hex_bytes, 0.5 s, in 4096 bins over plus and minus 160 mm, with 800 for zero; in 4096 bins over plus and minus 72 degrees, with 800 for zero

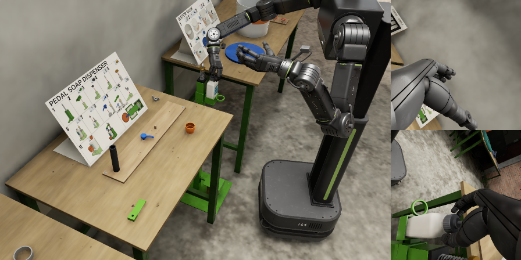R 117 1022 1542, -26 96 -13, 44 0 -90, 41, tips 13 12 105, 20 66 105, 5 66 106, -8 33 56, -18 33 50. L 202 584 1067, -45 -16 88, 88 6 47, 81, tips 13 10 103, 18 -89 104, 3 -89 105, -11 -90 102, -24 -88 86. Base. Camera 1934, 2 67 74, 100 -3 0

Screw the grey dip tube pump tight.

7FA8027FD81180282FA787FE85A8018007B080080078D801800800800800800800800800800800800800000800800800800800800800800800800800800800800800800800800
